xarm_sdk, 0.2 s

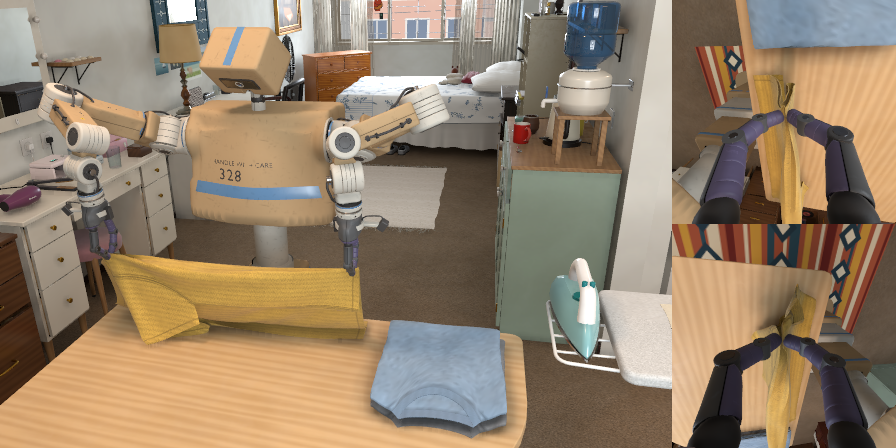R 336 -309 221, -15 0 -99, -99 -3 15, 1, tips 0 -11 144, 0 6 143. L 313 319 222, -15 0 -99, 99 3 -15, 1, tips 0 10 144, 0 -7 144. Base. Camera 1523 600 831, -90 -24 -37, -24 97 -3
right.set_servo_cartesian([336.4, -309.1, 221.1, 171.3, 0.4, -88.0])
right.set_gripper_position(4)
right.move_thumb(0.0, -10.8, 143.7)
right.move_index(0.0, 6.4, 143.4)
left.set_servo_cartesian([312.7, 319.0, 221.6, -171.3, -0.2, 92.0])
left.set_gripper_position(5)
left.move_thumb(0.0, 10.3, 143.7)
left.move_index(0.0, -7.0, 143.6)
base.move(0.0, 0.0, 0.0)

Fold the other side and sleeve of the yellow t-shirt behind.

right.set_servo_cartesian([310.6, -310.2, 237.0, 168.5, 0.3, -88.1])
right.set_gripper_position(0)
right.move_thumb(0.0, 11.6, 131.3)
right.move_index(0.0, -23.8, 123.9)
left.set_servo_cartesian([286.3, 319.3, 237.5, -168.7, -0.6, 92.0])
left.set_gripper_position(0)
left.move_thumb(0.0, -12.3, 130.7)
left.move_index(0.0, 24.3, 123.3)
base.move(0.2, -0.1, 0.0)
